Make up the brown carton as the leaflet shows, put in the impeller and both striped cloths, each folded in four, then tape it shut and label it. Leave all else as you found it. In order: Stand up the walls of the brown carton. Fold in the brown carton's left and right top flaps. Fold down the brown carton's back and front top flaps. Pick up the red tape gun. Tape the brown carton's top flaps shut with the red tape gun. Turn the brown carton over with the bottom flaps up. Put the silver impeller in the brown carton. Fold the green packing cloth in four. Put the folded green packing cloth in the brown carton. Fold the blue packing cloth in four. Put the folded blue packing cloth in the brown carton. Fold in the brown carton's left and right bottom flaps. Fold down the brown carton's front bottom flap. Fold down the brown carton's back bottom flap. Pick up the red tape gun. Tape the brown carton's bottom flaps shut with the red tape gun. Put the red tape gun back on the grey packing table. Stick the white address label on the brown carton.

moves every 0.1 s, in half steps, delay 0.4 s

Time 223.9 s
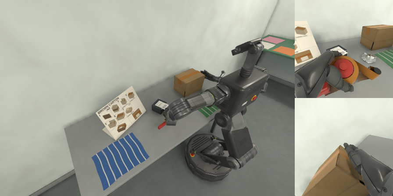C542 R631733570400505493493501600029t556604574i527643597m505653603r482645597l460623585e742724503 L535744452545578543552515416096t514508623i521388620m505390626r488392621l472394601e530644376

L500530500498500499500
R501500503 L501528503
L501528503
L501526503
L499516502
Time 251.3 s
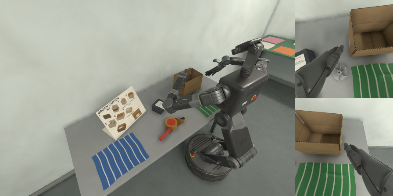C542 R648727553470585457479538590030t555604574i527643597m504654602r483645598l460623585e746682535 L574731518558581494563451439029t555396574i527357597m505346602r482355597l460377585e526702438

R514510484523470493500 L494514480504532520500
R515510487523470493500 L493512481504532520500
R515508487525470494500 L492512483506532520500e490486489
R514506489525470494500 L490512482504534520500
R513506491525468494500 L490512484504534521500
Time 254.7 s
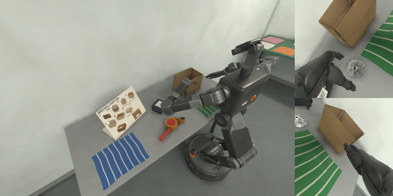C542 R659733547500600500424500565030t555604574i527643597m504654602r483645598l460623585e756675526 L568740506504598479517479404096t520510624i523394624m507393625r490460567l478461562e522697430

Rt445425524i497481510m500473511r503477513l509487512
Rt455458507m500483504r502484507
Rt477478497r501491503l503495504
Rt490490497l502497502
Rt494494498
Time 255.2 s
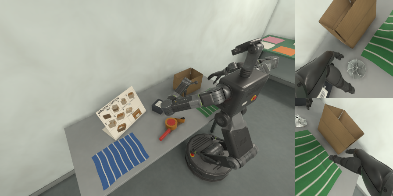C542 R659733547500600500424500565070t565535618i522616620m504624621r486626613l465617593e756675526 L568740506504598479517479404096t515513623i523394624m506394625r490460567l478461560e522697430

Rr500499501 Li498500500m499513500
Rt498500500 Li495500500m498539491
Li493500500m499556468
Li494500500m501545454
Lm502521461
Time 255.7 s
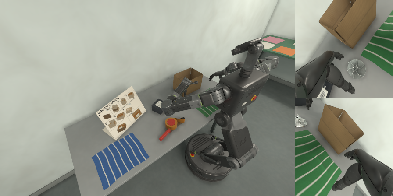C542 R659733547500600500424500565096t517488623i521606624m505607625r488607621l471605602e756675526 L568740506504598479517479404096t515512623i523394624m506394625r490460567l478461560e522697430

Lm501505481
Lm500501494
hold
L500502500500496500500t500496501i500503501
L500508500500488500500t500493502i500507502m500500499r500500499
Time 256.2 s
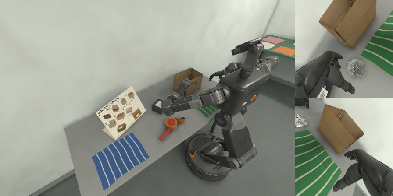C542 R659733547500600500424500565096t515488623i521606624m505607625r488607622l472605602e756675526 L568740506504598479517479404072t515512623i516395624m506456580r490460567l478461560e522697430

L500514500500478500500t499500500i500501500
L500516500500474500500t500497501i500503500
L502516501500472500500t500495500i500505499
L502516501500472500500t500491500
L500516500500472500500t500489500i500505499
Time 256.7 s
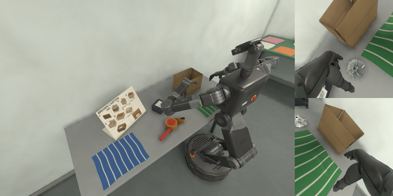C542 R659733547500600500424500565096t515488623i521606624m505607625r488607622l472605602e756675526 L568741506504598479520479404066t515509624i515400626m506457574r490460566l478461560e522697430

L500518500500472500500t500494500i500498499
L500518500500472500500t500490501i500510501m500500499r500500499l500500499
L502516501502472501500t500498500i500503500m500500501r501500500l501500500
L502516501500472500500t500494500i500507500m500500501r500500501
L502518501500474500500t500492499i500507499r500500501
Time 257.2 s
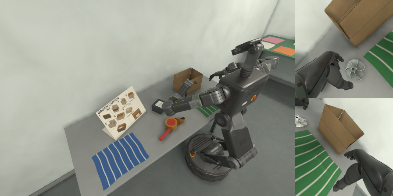C542 R659733547500600500424500565096t515488623i521606624m505607625r488607622l472605602e756675526 L568745507509598481541479411052t515500624i515409626m506457574r490460566l478461560e524702432

L500516500500478500500t500491499i500508499
L500516500499486502500i500506499m500500499r500500499l500500499
L500514500t500501500i500501500m501500500r500500499l499500500
L500514500t500499500i500502500m501500500r500501500l500499500
L500514500t501487498i501514498m500500498r500500499l500500499
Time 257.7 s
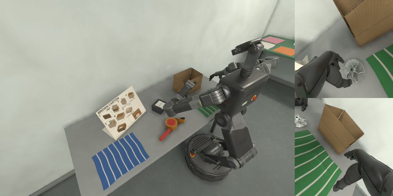C542 R659733547500600500424500565096t515488623i521606624m505607625r488607622l472605602e756675526 L569749507513598484561479423038t515490625i515417626m506457574r490460566l479461560e527706434

L500514500t500499500i500501500m499500500r500500501l501500500
L500514500t499502501i499496501
L500514500r500500501
L500516500t500502500
L500516500
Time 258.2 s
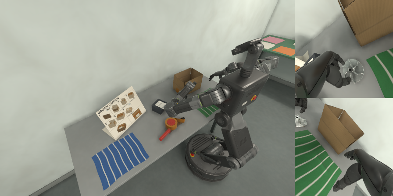C542 R659733547500600500424500565096t515488623i521606624m505607625r488607622l472605602e756675526 L569753507514598484566479427025t516482624i516427625m507457574r490460566l479461559e529709435

L498512499
hold
hold
hold
L500506500e498496499
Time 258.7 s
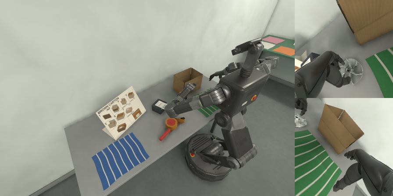C542 R659733547500600500424500565096t515488623i521606624m505607625r488607622l472605602e756675526 L569757507514598484566479427029t515484624i515423626m506457574r490460566l479461559e530710434

L500514500
L498518499
L498518499
L498516499
L500518500
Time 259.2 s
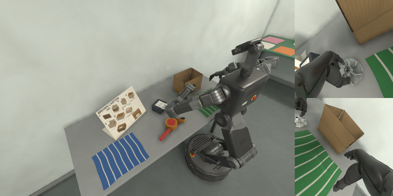C542 R660733547500600500424500565096t515488623i521606624m505607625r488607622l472605602e756675526 L569759507514598484565479427029t515484624i515423626m506457574r490460566l479461559e530710434

L501518498
L500516500
L498510499
hold
hold
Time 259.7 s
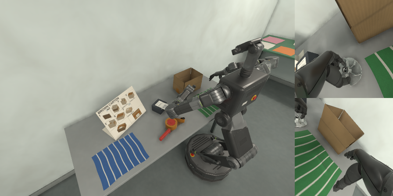C542 R659733547500600500424500565096t515488623i521606624m505607625r488607622l472605602e756675526 L569763507514598484565479427029t515484624i515423626m506457574r490460566l479461559e531711433

hold
Lt500497500i500504500
Lt500491500i500510500
Lt500488500i500513500
Lt500489500i500507499
Lt500497500i500505499
Lt500498499i501508498
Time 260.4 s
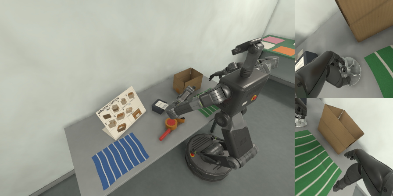C542 R659733547500600500424500565096t515488623i521606624m505607625r488607622l472605602e756675526 L569765507514598484565479427028t515483624i515423626m506457574r490460566l479461559e531712433

Lt501487496i502518495m500500498r500500498l500500498
Lt502476492i504526491m500500497r500500497
Lt503473490i505527489m500500497r500500497l501500497
Lt503472490m500500497r500500497
Lm500500497r500500497l501499497
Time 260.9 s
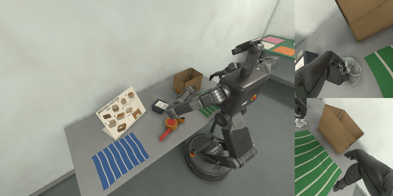C542 R659733547500600500424500565096t515488623i521606624m505607625r488607622l472605602e756675526 L569765507514598484565479427014t515474624i515434625m506457574r490460566l479461559e531712433

Lm500500497r500500497
Lt503474491i505525490m500500497r500500497l500500498
Lt502476492i504524491m500500497r500499497l500500498
L500494500t501478493i499522492m500500497l500500498
L500484500t505474491i496525489m500500497r500499498l500499498
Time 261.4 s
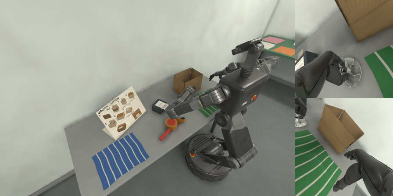C542 R660733547500600500424500565096t515488623i521606624m505607625r488607622l472605602e756675526 L569765507513598484565479427011t515473624i515437625m506457569r490460562l479461556e531712433

L498476499t506475492i504525491m500499498
L497472501t504480493i499522491r499499499l500499499
L497472501t508477492i494525489m500499499l500499499
L500472500t506480493i501522491r500499499
L501476498t502483495i503518494r500499499
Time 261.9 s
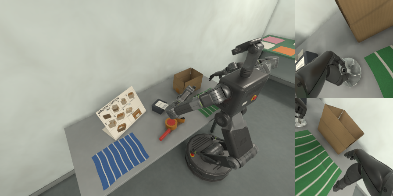C542 R659733547500600500424500565096t515488623i521606624m505607625r488607622l472605602e756675526 L569764507513598484566479427011t515472624i520436626m506457565r490459558l479460552e531712433

Lt499486496i503516495r500499499
Lt498487496i502515495r500499499
Lt498488497i502514496
hold
L500492500t499482494i503519493
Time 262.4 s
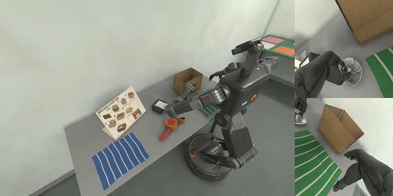C542 R659733547500600500424500565096t515488623i521606624m505607625r488607622l472605602e756675526 L569758507514598484565479427011t519472624i515436625m506455563r490458556l478458551e530710434

L499472502502502501500t500478493i504523491
L500448504504504502500t501476492i505525490
L500432504505506502500t501475491i505526489e486474516
L503430503504506502500t501474491i503527489e487472518
L501430503503504503500i500528488e488472521
